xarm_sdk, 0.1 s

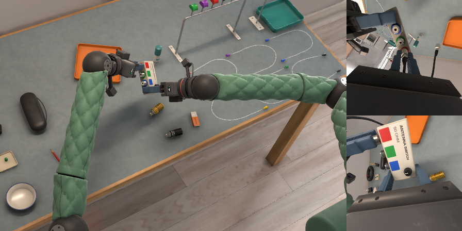R 857 -58 946, 68 46 -57, 7 -82 -57, 55. L 924 -36 1015, 7 -82 -57, 90 30 -31, 17. Camera 75 701 2396, 37 -43 -82, -58 -80 16
right.set_servo_cartesian([856.6, -58.0, 945.7, -134.9, -36.4, -25.6])
right.set_gripper_position(423)
left.set_servo_cartesian([924.3, -36.4, 1015.0, -151.6, 49.4, 130.6])
left.set_gripper_position(135)

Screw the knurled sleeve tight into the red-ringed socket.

right.set_servo_cartesian([858.9, -59.8, 949.6, -133.7, -36.8, -27.1])
right.set_gripper_position(346)
left.set_servo_cartesian([923.3, -35.3, 1013.2, -186.0, 54.5, 87.5])
left.set_gripper_position(88)
